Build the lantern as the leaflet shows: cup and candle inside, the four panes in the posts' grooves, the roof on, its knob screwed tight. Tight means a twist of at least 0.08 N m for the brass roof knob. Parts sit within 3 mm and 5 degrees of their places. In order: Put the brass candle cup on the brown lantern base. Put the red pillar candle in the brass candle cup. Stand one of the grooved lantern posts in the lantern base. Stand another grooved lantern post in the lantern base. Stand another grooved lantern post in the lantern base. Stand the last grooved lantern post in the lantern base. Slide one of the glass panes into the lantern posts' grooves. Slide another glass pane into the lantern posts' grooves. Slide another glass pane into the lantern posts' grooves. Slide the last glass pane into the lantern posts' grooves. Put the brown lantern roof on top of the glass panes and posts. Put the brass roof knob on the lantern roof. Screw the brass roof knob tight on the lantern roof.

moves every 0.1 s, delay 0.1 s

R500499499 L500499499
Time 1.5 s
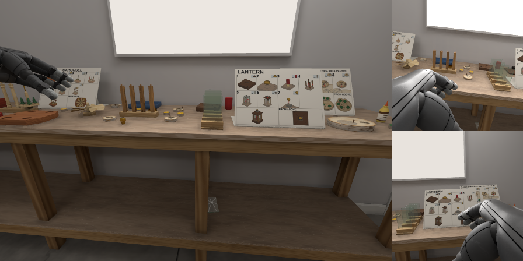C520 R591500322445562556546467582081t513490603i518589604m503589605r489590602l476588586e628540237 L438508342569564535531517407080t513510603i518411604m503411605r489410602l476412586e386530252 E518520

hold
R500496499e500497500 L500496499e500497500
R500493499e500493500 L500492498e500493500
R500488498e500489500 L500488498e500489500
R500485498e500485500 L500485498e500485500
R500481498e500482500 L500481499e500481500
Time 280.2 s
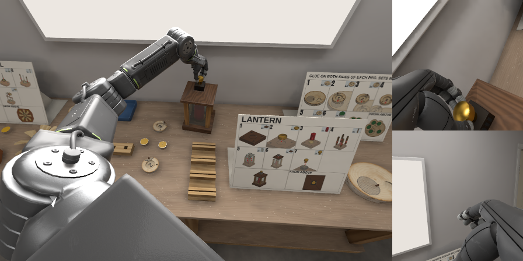C551 R617490291468562571572467561081t513490603i518589604m503589605r489590602l476588586e623530198 L506610412500600500445500417021t513479604i520444605m505446605r492466553l482467548e443578338 E539551

Lt503468487i498517494m499515493r500500498l500500498
Lr500500498
L500499499500501500500r500500498l500500498
L500499499500506500500
L500499499500512500500r500500498l500499498
L499499499500516500500
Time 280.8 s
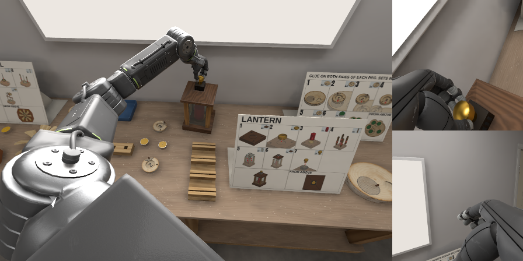C551 R617490291468562571572467561081t513490603i518589604m503589605r489590602l476588586e623530198 L506610412500600500442500419021t513479604i520444605m504446605r492466551l482467546e443578338 E539551

L499499499500518500500
L500499499500518500500m501513494r500499498l500499498
L500499498500518500500
L500499498500518499500
L500499498500518499500
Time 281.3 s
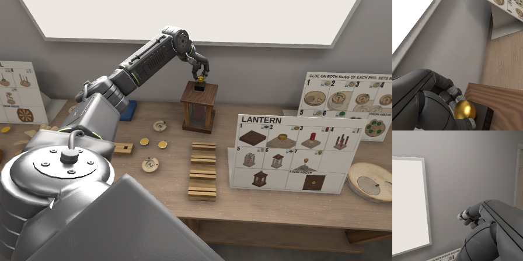C551 R617490291468562571572467561081t513490603i518589604m503589605r489590602l476588586e623530198 L506610412500600500422500437021t517479605i520444605m505447604r492465548l482465543e444577339 E539551

L500499498500514500500t498468486r499499499
L500499498500510500500
L500499498500508500500
L500499498500499500500t496468487r500499500
hold
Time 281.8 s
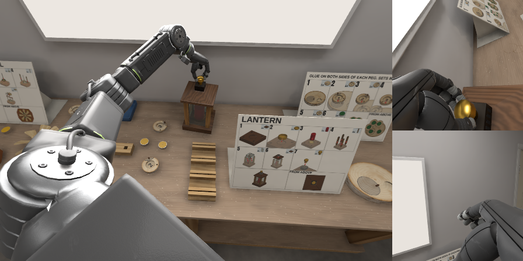C551 R617490291468562571572467561081t513490603i518589604m503589605r489590602l476588586e623530198 L506610412500600499412500452021t517479604i520444605m505447604r491464547l482465543e447576340 E539551

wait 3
Lt498474491i498514496m500510496
Lt498490498i499506499m500504499
Lt500501500i500499500m500499500
Lt500501500i500499500m500499500
Lt500501500i500498500m500498500
Lt500501500i500498500m500498500
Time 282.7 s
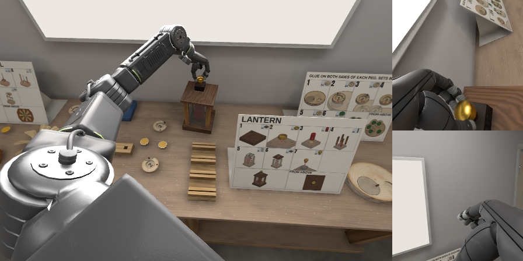C551 R617490291468562571572467561081t513490603i518589604m503589605r489590602l476588586e623530198 L506610412500600499414500449025t516482605i520442605m505445605r492464547l482465543e447577340 E539551

Lt499504500i500495500m500494500r500500501l500500501
Lt498508499i500492500m500489500r500502503l500501503
Lt498506499i500494500m500491500
L499499499t498502500m500495500r500503504l501502504
Lr500501505l500500503
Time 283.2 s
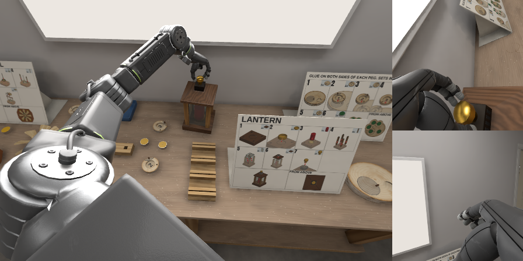C551 R617490291468562571572467561081t513490603i518589604m503589605r489590602l476588586e623530198 L506610412500600499414500449041t514489604i520435606m505435605r492466550l482466545e446577340 E539551

Lr500500504
Lr500499503l500500501
Ll500500501
hold
Ll500500501
L500498498
L499489498l501501501
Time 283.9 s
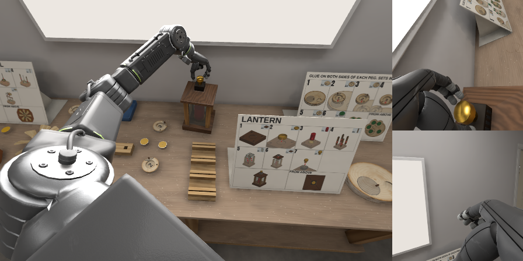C551 R617490291468562571572467561081t513490603i518589604m503589605r489590602l476588586e623530198 L506610412500600499414500449040t513488605i520434606m505434605r492466555l481466549e447576340 E539551

L499477498t499502500i500498500m500498500l501501501
L498466496t499507500i500492500m500492500
L498461493t500513500i500487500m500487500e494480504
L496455487t500513500i500488500m500487500e484471503
L494452481e478467501
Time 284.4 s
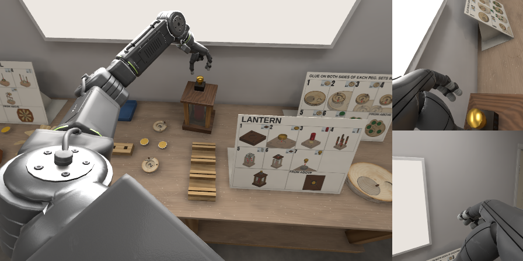C551 R617490291468562571572467561081t513490603i518589604m503589605r489590602l476588586e623530198 L506598411500600500414500449059t513496605i520424606m505425605r492466555l482467550e445573340 E539551

L491452472e471468496
L489457464e470474493
L486469457e465482487
L485481453
L487490457
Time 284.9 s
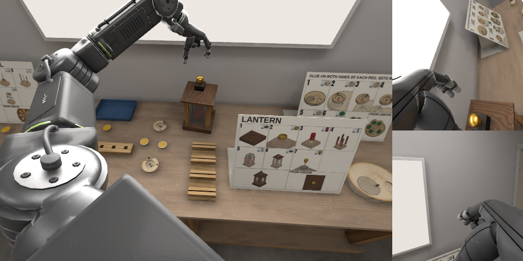C551 R617490291468562571572467561081t513490603i518589604m503589605r489590602l476588586e623530198 L502580397500600500414500449070t513503605i520420606m505419605r492466555l482467550e432560338 E539551

L490496465
L494499478
L497500489
hold
hold
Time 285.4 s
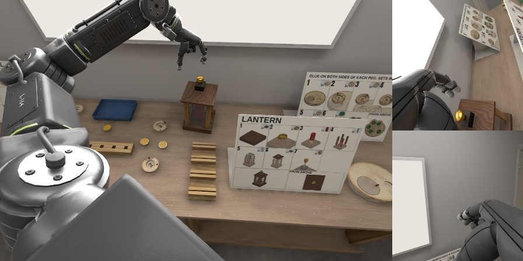C551 R617490291468562571572467561081t513490603i518589604m503589605r489590602l476588586e623530198 L499578386500600500414500449070t513503605i520420606m505419605r492466555l482467550e421557332 E539551

hold
hold
hold
hold
hold
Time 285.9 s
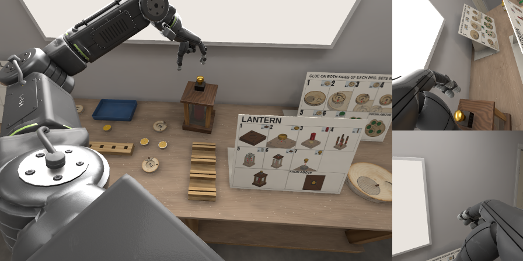C551 R617490291468562571572467561081t513490603i518589604m503589605r489590602l476588586e623530198 L499578386500600499414500449070t513503605i520420606m505419605r492466555l482467550e421557332 E539551

hold
hold
hold
hold
hold
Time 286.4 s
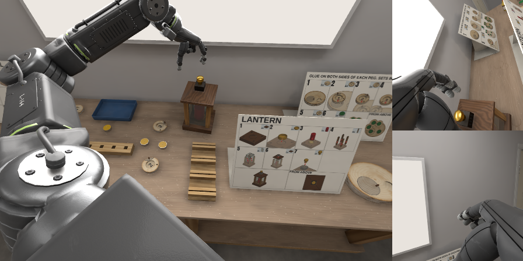C551 R617490291468562571572467561081t513490603i518589604m503589605r489590602l476588586e623530198 L499578386500600499414500449070t513503605i520420606m505419605r492466555l482467550e421557332 E539551

hold
hold
hold
hold
hold
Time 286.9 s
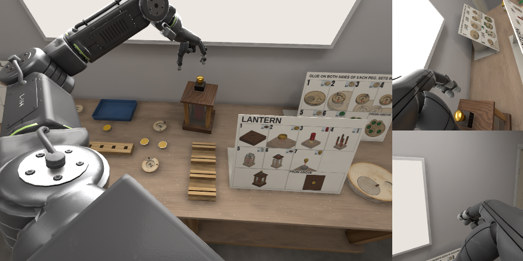C551 R617490291468562571572467561081t513490603i518589604m503589605r489590602l476588586e623530198 L499578386500600499414500449070t513503605i520420606m505419605r492466555l482467550e421557332 E539551

done
